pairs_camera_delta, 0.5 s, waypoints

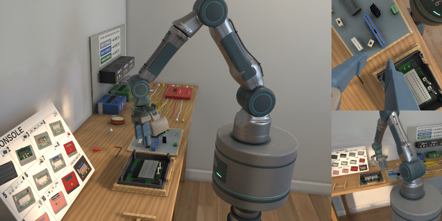R -79 129 1353, 9 88 46, 54 34 -77, 49. Base. Camera 660, 4 -94 -35

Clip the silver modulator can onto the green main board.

position x=-34 y=-17 z=+62 rotation rx=-4.4 ry=+26.4 rz=+18.2 | base forward=+0 left=+0 turn_left=+0.0
